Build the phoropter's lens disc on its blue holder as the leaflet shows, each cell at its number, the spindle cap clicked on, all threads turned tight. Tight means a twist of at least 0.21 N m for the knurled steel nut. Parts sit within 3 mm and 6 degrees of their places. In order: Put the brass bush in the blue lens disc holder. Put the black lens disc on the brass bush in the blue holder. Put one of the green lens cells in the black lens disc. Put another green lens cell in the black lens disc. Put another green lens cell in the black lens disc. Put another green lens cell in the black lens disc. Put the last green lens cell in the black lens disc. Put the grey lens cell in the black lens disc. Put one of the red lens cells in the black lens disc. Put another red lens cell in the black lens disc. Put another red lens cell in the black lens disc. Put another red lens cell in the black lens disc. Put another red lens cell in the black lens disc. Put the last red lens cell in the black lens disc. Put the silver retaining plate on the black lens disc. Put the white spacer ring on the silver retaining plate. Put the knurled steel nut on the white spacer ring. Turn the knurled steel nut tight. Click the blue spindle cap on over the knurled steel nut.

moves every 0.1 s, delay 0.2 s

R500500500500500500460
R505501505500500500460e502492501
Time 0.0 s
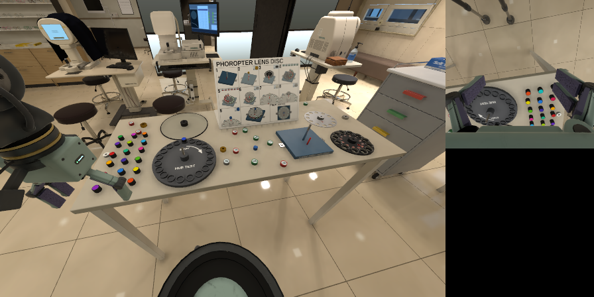C544 R434578287500600500400500498120e421559208

R512502512500499500460e506480502
R520503521500498500460e509468507
R527504528500498500460e503472519
R531506534500498500460e492486535
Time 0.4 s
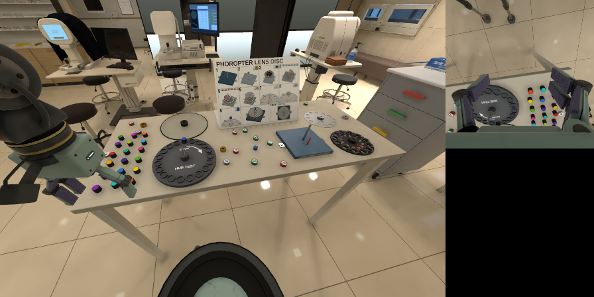C544 R437579290500600500400500497104e422555209

R534507537501497500460e488494544
R535507538501497499460e489496548
R536507537501497499463e491498551
R536507537500497500500e492501555
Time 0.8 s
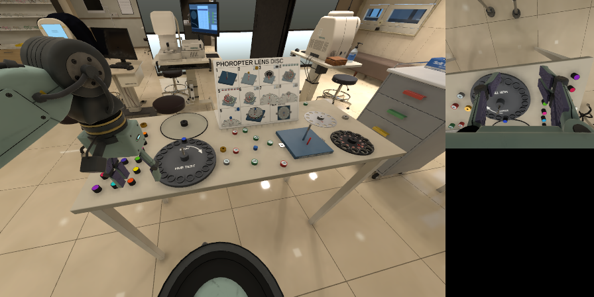C544 R449581303500600499400499493072e421547222

R536508538500497500500e496501556
R535508537501497500500e499505556
R536509538501497499500e504502554
R535510538501497499500
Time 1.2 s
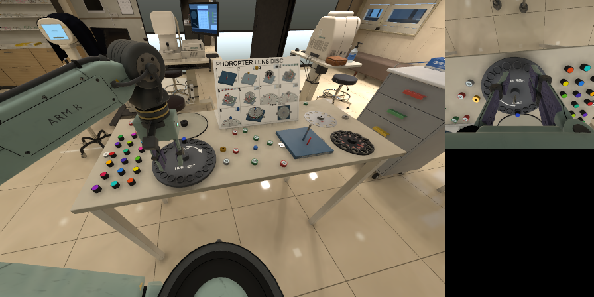C544 R464584318500600499401500489036e418546245

R534510537501497500500
R534510536501497500500
R535511537501497500500e515508551
R535512537501497500500e517512551
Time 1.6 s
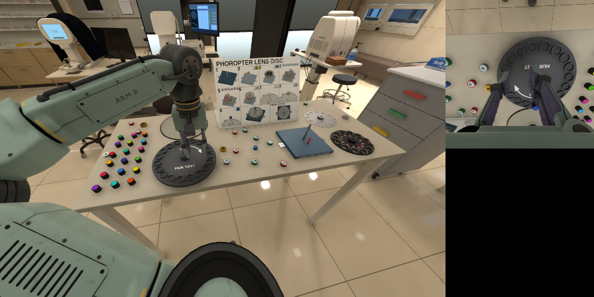C544 R481588336500600499401500484036e422545267

R534515537501497500500e521507545
R529516532501497500500e521502535
R524516526501497500500
R516515518
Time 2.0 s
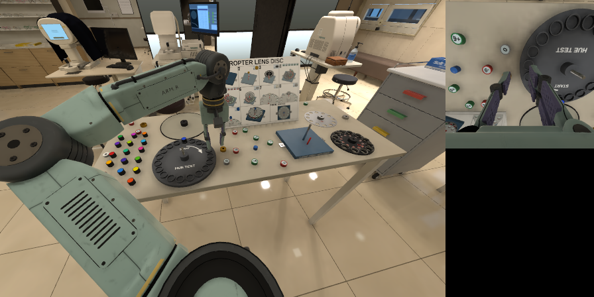C544 R496594352500600499402499480036e430547289

R508515509501499499500
R502512503
R500508501
R500504501
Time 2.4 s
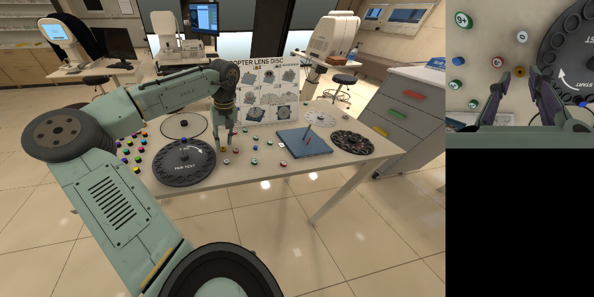C544 R502601358500600499403500477036e436549298

R500502500
hold
R499501500
hold
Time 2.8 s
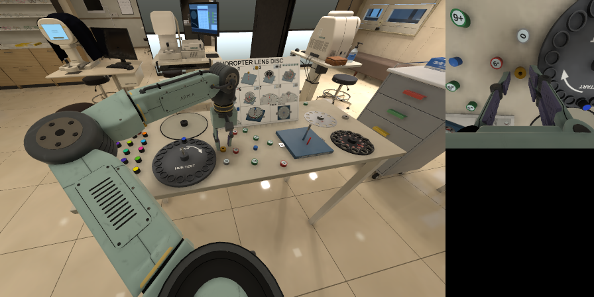C544 R502602358500600500403500477036e435550298

R500500500
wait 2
R500501500
R500505501
R500510501
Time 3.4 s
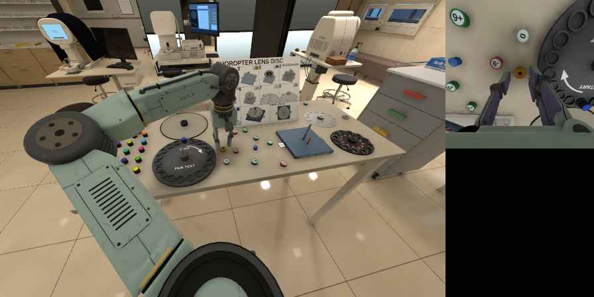C544 R502602358500600500403500477036e435550298

R500511501
R500510500
R500507500e500499500
R500504500e500497499
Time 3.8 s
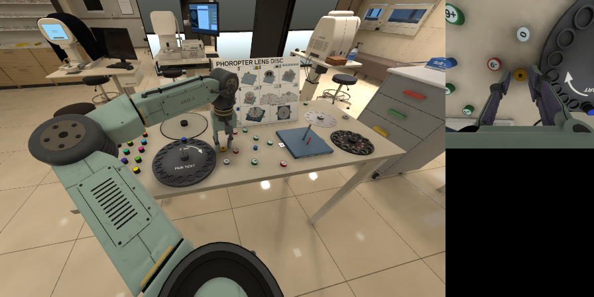C544 R502606359500600500403500477036e435552298

Re500499500
R499501500
hold
R500500500
